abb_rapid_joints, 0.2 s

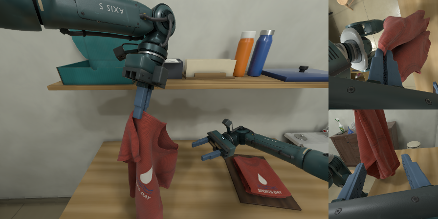R joints 70 43 -89 65 -12 85 -108, 477 -137 1070, -33 94 -9, 94 33 1, 60. L joints 138 5 -122 74 -27 110 113, 382 60 1293, -38 22 -90, 78 -45 -44, 3. Torso joints 487. Base. Head 0 28. Camera 120 0 1443, 88 0 -47, 0 -100 0
T_ROB_R: MoveAbsJ [70.3,43.3,-89.3,65.4,-11.5,84.6,-107.7], vmax, fine, tool0;
T_ROB_R: g_MoveTo 59.9;
T_ROB_L: MoveAbsJ [138.0,5.5,-122.1,73.5,-27.5,110.0,113.0], vmax, fine, tool0;
T_ROB_L: g_MoveTo 3.0;
Set_torso [487.2];
Set_base [0.0,0.0,0.0];
Set_head [0.1,28.1];

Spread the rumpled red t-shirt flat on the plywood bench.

T_ROB_R: MoveAbsJ [70.8,40.6,-89.4,61.0,-12.1,88.7,-107.8], vmax, fine, tool0;
T_ROB_L: MoveAbsJ [137.9,5.3,-121.4,73.6,-28.8,110.5,110.7], vmax, fine, tool0;
T_ROB_L: g_MoveTo 5.7;
Set_base [0.1,0.0,0.0];
